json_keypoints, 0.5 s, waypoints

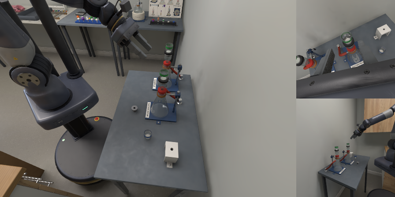R 337 355 359, 66 38 -65, 50 -87 0, 55. Camera 688 43 627, -48 45 -75, 68 74 1
{"arm": {"points": [257.8, 309.4, 436.8, 318.4, 387.9, 359.4, 355.9, 323.0, 359.3]}}

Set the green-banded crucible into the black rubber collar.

{"arm": {"points": [256.1, 308.7, 440.2, 316.6, 387.0, 362.6, 354.1, 322.1, 362.5]}}
